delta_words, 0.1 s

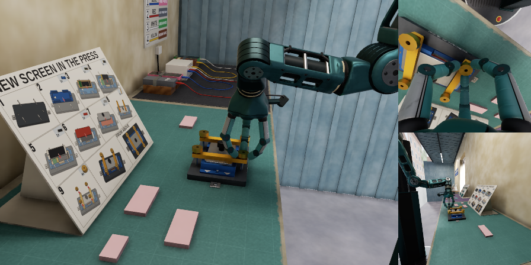R 125 341 746, 0 100 1, -17 1 -99, 25, tips 0 -18 151, 19 11 153, -19 11 153. Base. Camera 408, 2 37 93, 100 -5 0

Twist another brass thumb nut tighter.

R up 1 ccw 3 open 3t500497500i499500499m498501500 B500500500
